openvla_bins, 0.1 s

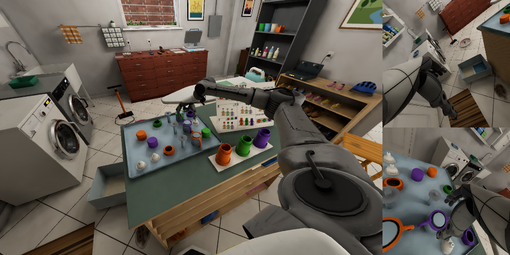R -26 -68 795, 0 77 63, -97 -16 19, 79, tips 11 4 134, 25 99 136, 7 99 135, -11 43 71. L -635 246 217, 0 77 64, 46 57 -68, 104, tips 9 10 133, 25 -112 135, 6 -113 135, -11 -113 131. Base. Head -27 40. Camera 580, 0 -76 -65

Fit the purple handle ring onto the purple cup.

128 130 131 128 128 128 194 128 128 128 128 128 128 128 128 128 128 128 128 128 128 128 128 128 128 255 128 128 128 128 128 128 128 128 128 128 128 128 128 128 128 128 128
